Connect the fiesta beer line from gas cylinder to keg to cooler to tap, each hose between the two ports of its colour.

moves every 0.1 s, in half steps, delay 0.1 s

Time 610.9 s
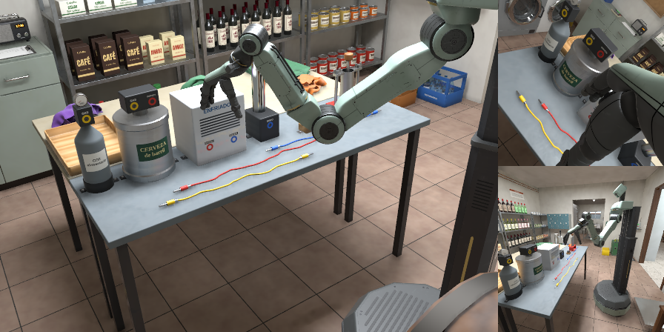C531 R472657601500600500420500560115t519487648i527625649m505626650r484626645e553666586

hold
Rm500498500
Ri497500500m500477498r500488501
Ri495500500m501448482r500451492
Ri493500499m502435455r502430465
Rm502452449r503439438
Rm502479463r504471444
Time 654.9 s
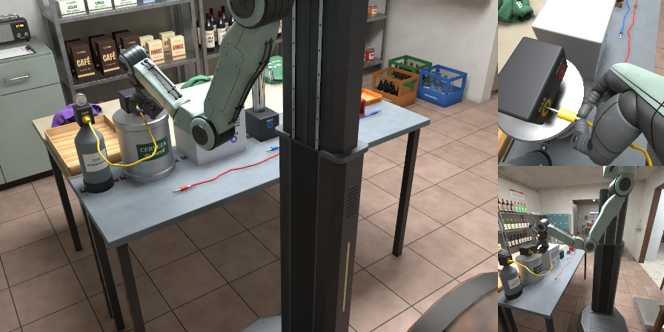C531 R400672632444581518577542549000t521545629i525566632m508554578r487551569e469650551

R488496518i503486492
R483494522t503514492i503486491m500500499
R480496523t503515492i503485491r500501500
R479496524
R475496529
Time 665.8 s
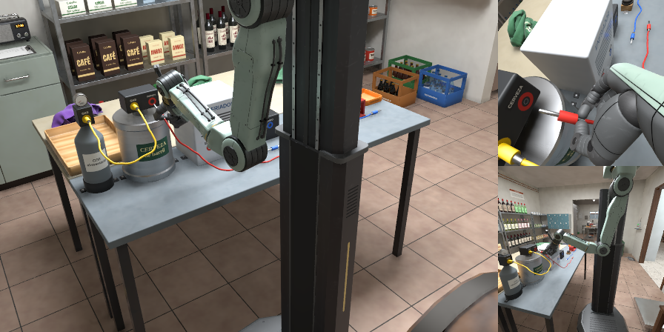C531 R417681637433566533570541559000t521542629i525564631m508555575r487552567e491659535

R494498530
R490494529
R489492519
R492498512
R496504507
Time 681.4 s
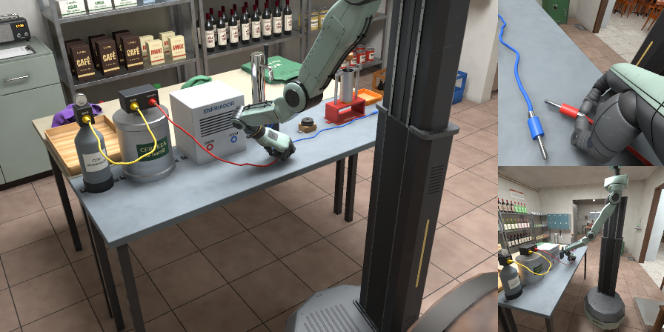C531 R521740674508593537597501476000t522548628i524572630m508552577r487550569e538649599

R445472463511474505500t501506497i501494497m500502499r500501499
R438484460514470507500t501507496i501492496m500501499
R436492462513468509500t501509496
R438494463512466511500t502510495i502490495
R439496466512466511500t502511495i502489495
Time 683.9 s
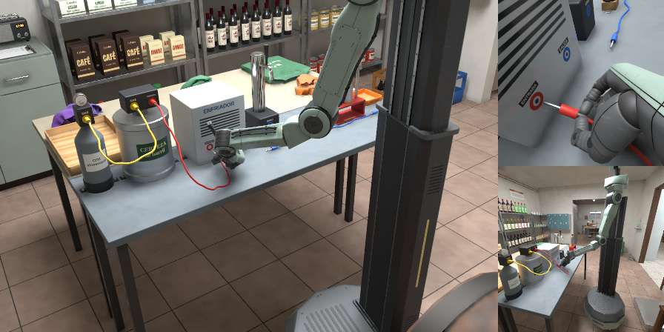C531 R461735656444572540575524562000t522548628i524571630m508554576r487552567e543656578

R497508508
R497504508
R496498507497500498500
R498490499492502494500
R500480493486504493500
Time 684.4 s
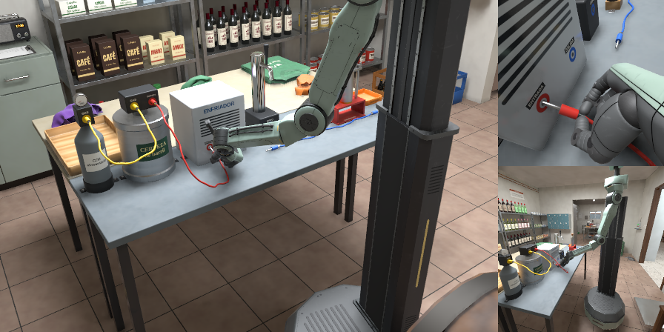C531 R460735658444573539575524562000t522548628i524571630m508554576r487552567e542655579

R498472492481506489500t501506497i501494497
R496468492478506485500t501508496i501493496
R493470493480504487500t501509496i501491496
R493476496483504489500t502510495i502490495
R496486499490502493500t502511494i502489494
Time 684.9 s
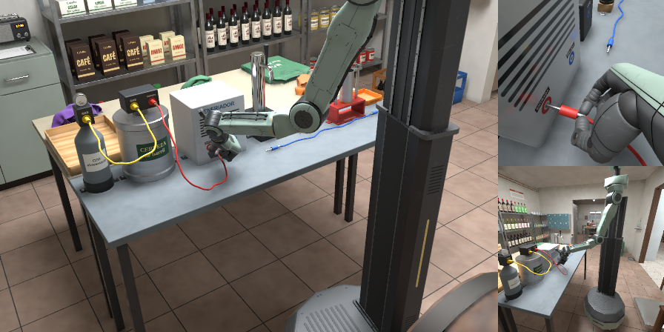C531 R460729655454584528581526553000t522549628i524571630m508554576r487552567e537653582

R498492499t502512494i502488494
hold
hold
hold
hold
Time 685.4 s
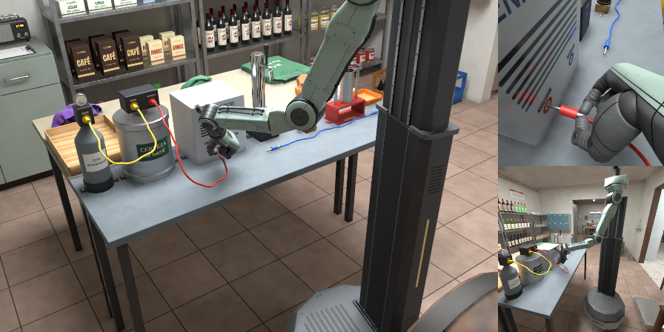C531 R459727655456586526581526552000t522550628i524571630m508554576r487552567e536653583

hold
R494498508t502512493i503487493
R488498514
R486496517t502513493
R484494520i502486493
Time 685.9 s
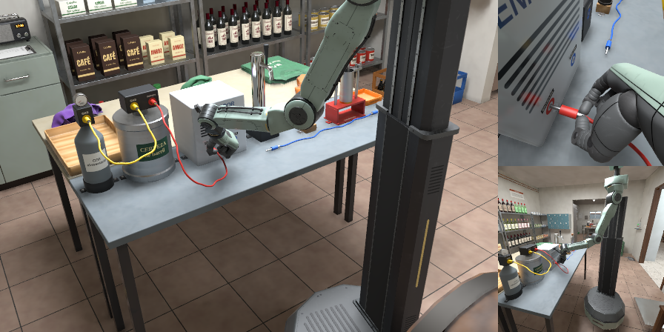C531 R458727656456586525581526552000t523550628i525571630m508554576r487552567e534652584

R484496520
R479494524
R475494529
R478496529
R483494522
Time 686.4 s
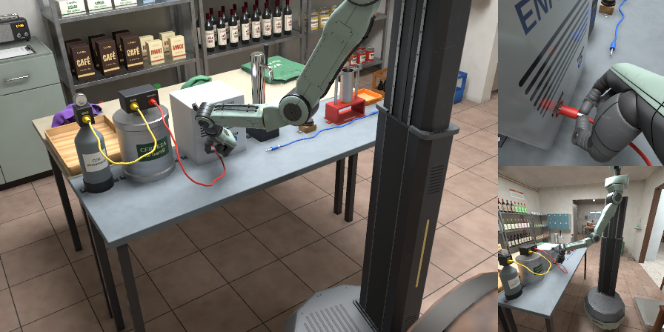C531 R456727660457586526582526552000t522550628i524571630m508554576r487552567e530650587

R485494519
R488494514
R493496507
R499498502
R504500498
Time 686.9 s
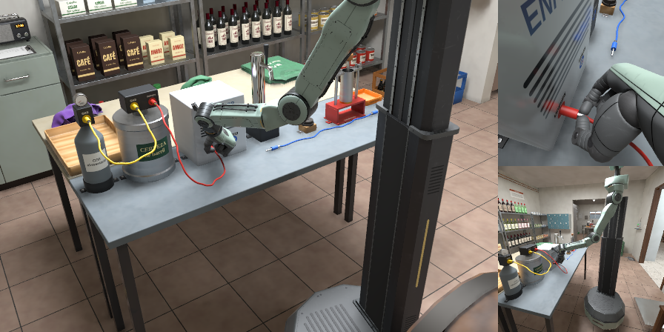C531 R456727660456586526582526551000t522550628i524571630m508554576r487552567e531650586

R505500496
R503500495
hold
R502500497
Rr500500501
Rt501506495i501491495m500499503r500498503
Rt501494500i500501498m500499507r500498506
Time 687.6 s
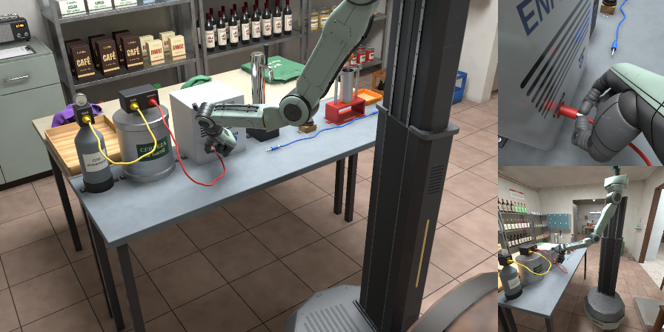C531 R456727660456586526581526552000t522550628i525571631m508554576r487552567e531651586

Rt500485502i499507500m500497510r500497510
Rt500484502i499509500m500499509r500500508
Rm500500507r500499506
Rt500496499r500499503
Ri500500501
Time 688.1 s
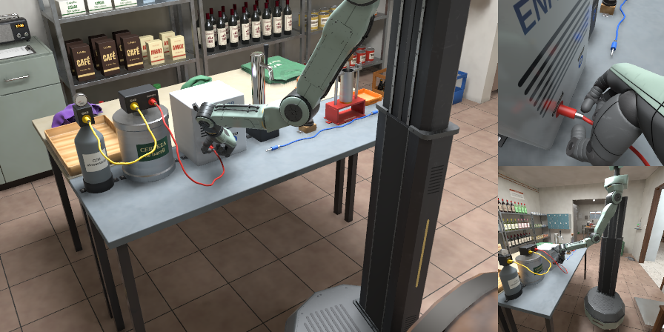C531 R456727659456586526581526552013t522533630i523579630m508552587r487550578e532651586

R502500501i500499500
R502500501
R503498499
R509480494
R521464490
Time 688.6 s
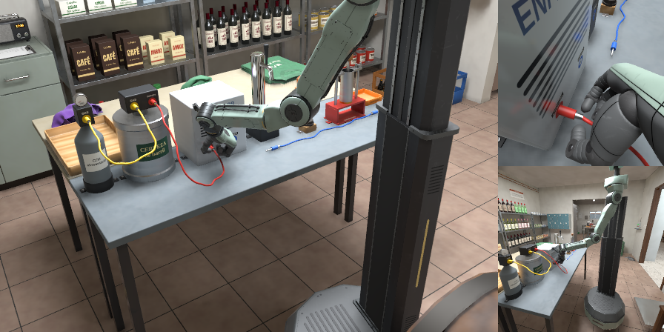C531 R457727659456586526581526552013t522533628i523579630m508552589r487548579e533652585

R541458489501490498500
R559460494502476497500
R574472509505464496500
R581484526508458496500
R581494538508456496500
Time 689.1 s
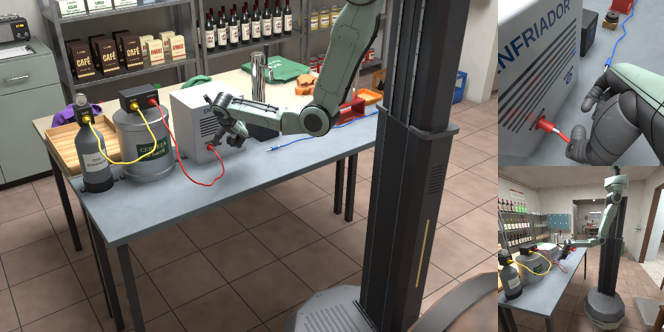C531 R472717658454587518570523568013t522533628i523579630m508552589r487548579e554659577

R574500540509458497500
R568502539508462498500
R564504538508466498500
R559506537508468498500
R555508537508470498500
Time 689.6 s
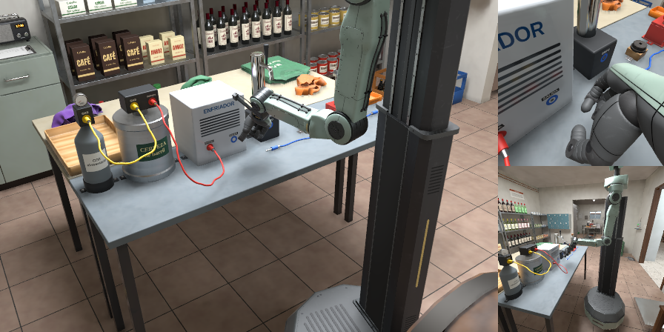C531 R491717668452587506539516591013t522533628i523579630m508552589r487548579e567660570

R549508535506472499500
R545510533506472499500
R544510532507474500500
R544510532507476500500
R542510531506476499500
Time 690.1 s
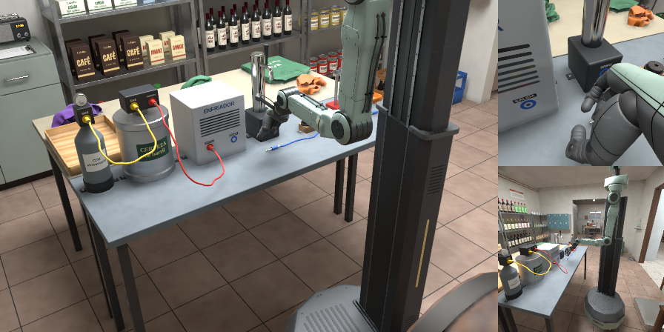C531 R504720677451587497513511599013t522533628i523579630m508552589r487548579e568660571

R542512531506474499500
R541514532506474499500
R540516534504476501500
R540518534506474502500
R540520537506472502500
